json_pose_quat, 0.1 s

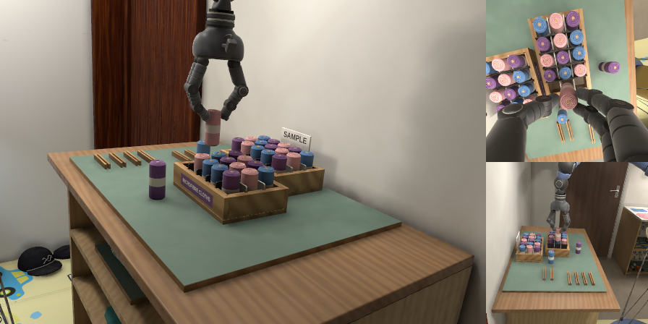R 681 -30 191, -1 0 -100, -100 -4 1, 24, tips 0 -24 176, 15 23 178, -15 21 178. Base. Camera 479 -918 339, 29 92 -28, 96 -28 8
{"arm": {"position": [0.681, -0.030, 0.191], "rotation": [0.005, 0.722, -0.692, -0.002], "gripper": 0.024, "thumb": [0.000, -0.024, 0.176], "index": [0.015, 0.023, 0.178], "middle": [-0.015, 0.021, 0.178]}, "base": [0.000, 0.000, 0.000]}

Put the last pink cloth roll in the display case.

{"arm": {"position": [0.681, -0.029, 0.185], "rotation": [0.010, 0.722, -0.692, 0.001], "gripper": 0.009, "thumb": [0.000, -0.018, 0.174], "index": [0.015, 0.017, 0.176], "middle": [-0.015, 0.016, 0.177]}}
